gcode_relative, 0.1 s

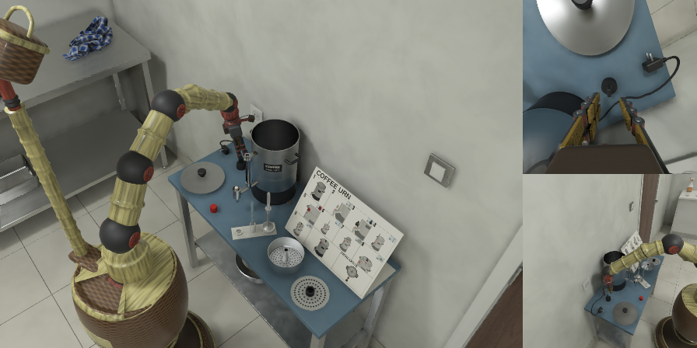R 751 47 104, 12 -12 -98, 69 73 0, 40. Base. Camera -473 -905 1557, 57 39 -72, 57 -82 0

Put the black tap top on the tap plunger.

G91 G1 X-0.4 Y0.8 Z-7.3
